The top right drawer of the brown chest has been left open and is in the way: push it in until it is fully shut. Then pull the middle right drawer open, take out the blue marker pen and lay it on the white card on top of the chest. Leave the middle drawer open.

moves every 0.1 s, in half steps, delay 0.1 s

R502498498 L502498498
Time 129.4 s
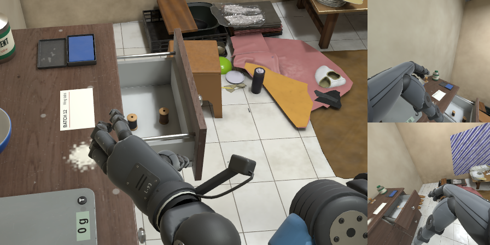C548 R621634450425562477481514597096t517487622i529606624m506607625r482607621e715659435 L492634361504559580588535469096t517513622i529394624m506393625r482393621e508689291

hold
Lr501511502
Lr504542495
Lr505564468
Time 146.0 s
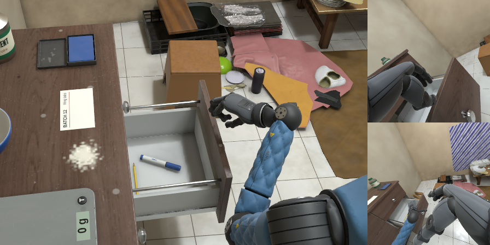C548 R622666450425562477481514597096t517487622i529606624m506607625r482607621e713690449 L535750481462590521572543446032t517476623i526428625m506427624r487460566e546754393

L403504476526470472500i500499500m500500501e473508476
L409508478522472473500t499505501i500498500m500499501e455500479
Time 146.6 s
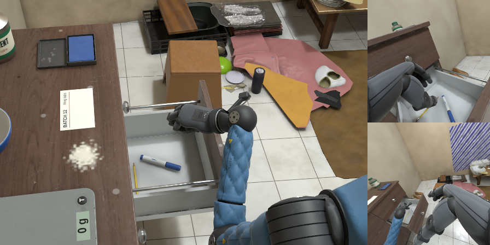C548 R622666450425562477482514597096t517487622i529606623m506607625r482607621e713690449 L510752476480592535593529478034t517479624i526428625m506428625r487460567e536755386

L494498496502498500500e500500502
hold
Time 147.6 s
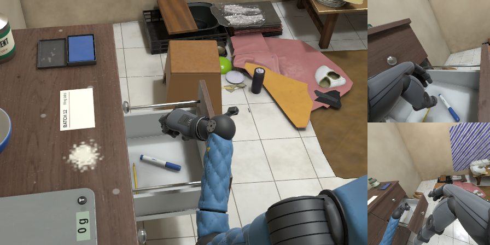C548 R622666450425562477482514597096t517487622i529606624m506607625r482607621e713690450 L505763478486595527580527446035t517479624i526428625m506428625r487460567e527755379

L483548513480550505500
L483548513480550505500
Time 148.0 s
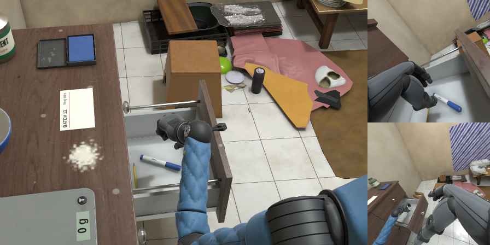C548 R622666450425562477482514597096t517487622i529606623m506607625r482607621e713690449 L502774481490598515552518416035t517479624i526428625m506428625r487460567e516750376

L483546513482550505500
L483548513480550505500
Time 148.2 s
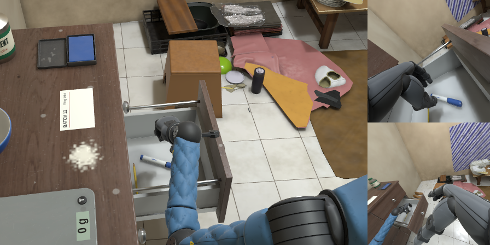C548 R622666450425562477482514597096t517487622i529606624m506607625r482607621e713690449 L500780482490599510535513407035t517479624i526428625m506428625r487460567e511746377

L483546513480548507500
L485542513482544507500
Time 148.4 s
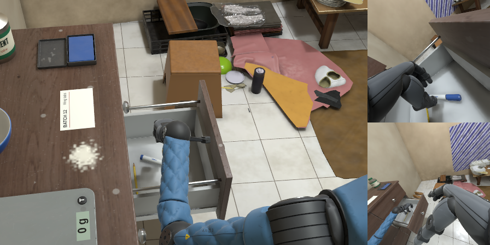C548 R622666450425562477482514597096t517487622i529606623m506607625r482607621e713690449 L498786484489599504517505402035t517479624i526428625m506428625r487460567e508742379

L487536511486540505500
L490526507488530503500
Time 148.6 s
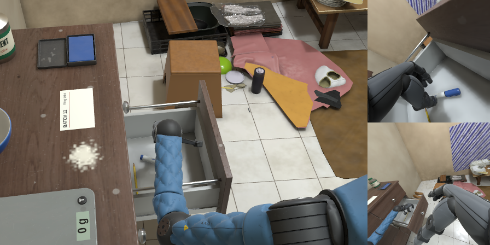C548 R622666450425562477482514597096t517487622i529606623m506607625r482607621e713690449 L496790485487599499500499400035t517479624i526428625m506428625r487460567e506739384

L496516504492520502500
L500506502496510502500
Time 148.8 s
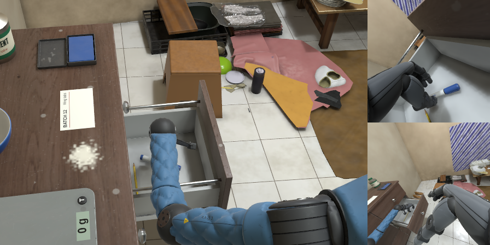C548 R621666450425562477482514597096t517487622i529606624m506607625r482607621e713690449 L495793486486599496490494401035t517479624i526428625m506428625r487460567e506737387

hold
hold
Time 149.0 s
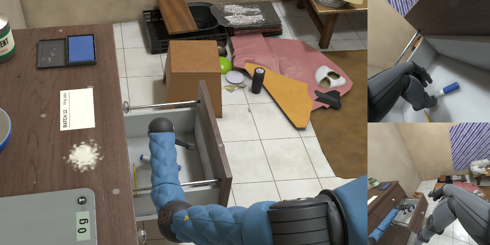C548 R622666450425562477482514597096t517487622i529606624m506607625r482607621e713690449 L495794486485599495487493401035t517479624i526428625m506428625r487460567e506736389

hold
hold
L504518496
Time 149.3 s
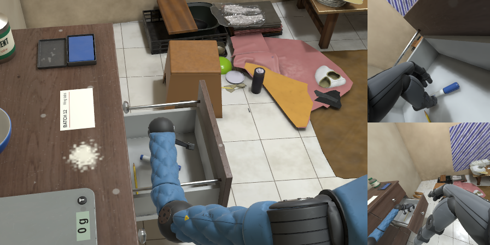C548 R622666450425562477482514597096t517487622i529606624m506607625r482607621e713690449 L495794486485599495487493401035t517479624i526428625m506428625r487460567e507736389

L508538496
L510544497
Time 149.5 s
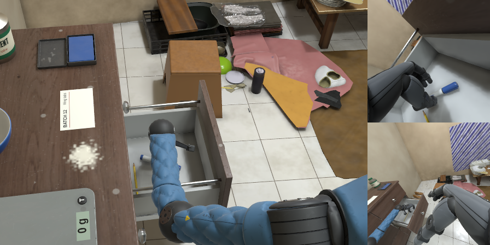C548 R622666450425562477482514597096t517487622i529606624m506607625r482607621e713690449 L495797486485599495487493401035t517479624i526428625m506428625r487460567e507737389

L506538498t500496500i500502500m500503500
L504534496t500494500i500504500m500506500
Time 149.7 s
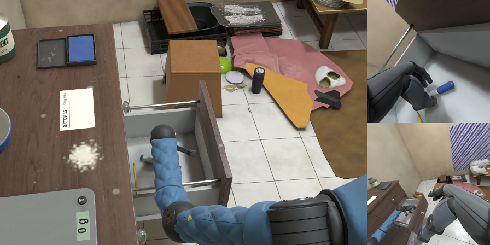C548 R622666450425562477482514597096t517487622i529606624m506607625r482607621e713690449 L496802486485599495487493401035t517479624i526428625m506428625r487460567e509738390

L502528498i500504500
L502516498t500495500i500504500m500506500
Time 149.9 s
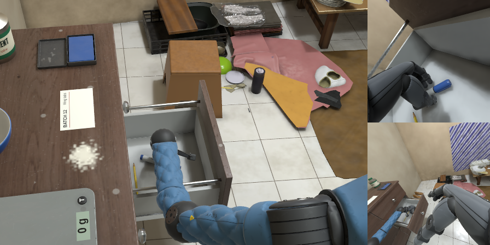C548 R622666450425562477482514597096t517487622i529606623m506607625r482607621e713690449 L496806486485599495488493401028t517475624i526430625m506431625r487460567e511739391

L500502498t500496500i500505500m500506500
Lt500496500m500506500
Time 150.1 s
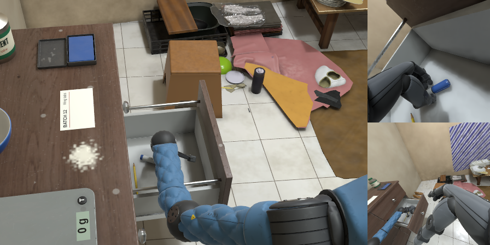C548 R622665450425562477482514597096t517487622i529606624m506607625r482607621e713690449 L497807486485599496487494401022t517472624i525433624m506434625r487460567e512739391

Lt500496500i500504500m500506500
Lt500495500i500505500m500506500
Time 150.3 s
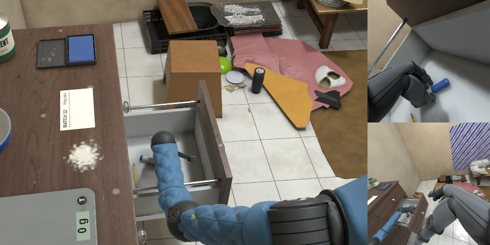C548 R622666450425562477481514597096t517487622i529606623m506607625r482607621e713690449 L497807486485599496487494401018t517471624i525435625m506438625r487460567e512739391

Lt500501500i500505500m500501500
Li500505500m500500499
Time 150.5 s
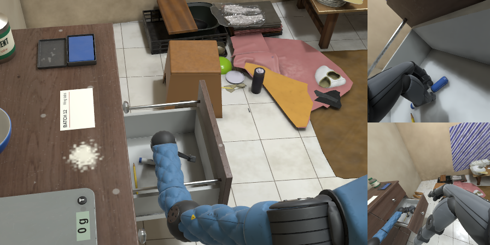C548 R622666450425562477481514597096t517487622i529606624m506607625r482607621e713690449 L497807486485599496487494401015t517469624i525437625m506440626r487460567e512739391

Li499505500
L500498494i499506500
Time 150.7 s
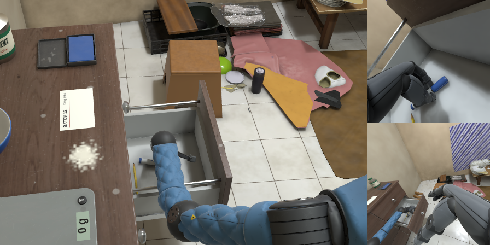C548 R622666450425562477481514597096t517487622i529606624m506607625r482607621e713690449 L497807486485599496487494401015t517471624i525439625m506440625r487460567e512739391

L500482494t500498500i500502500
L498458496t501491498i500502499m500503499r500500499
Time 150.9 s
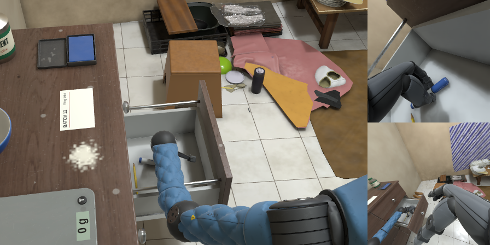C548 R622666450425562477482514597096t517487622i529606624m506607625r482607621e713690449 L497807486485599495487493401015t517472624i524442625m506440624r487460567e512739391

L498428500502498500500t501485496i500504498m500506498r500500497
L502410502504494502500t502482495i499507497m500508497
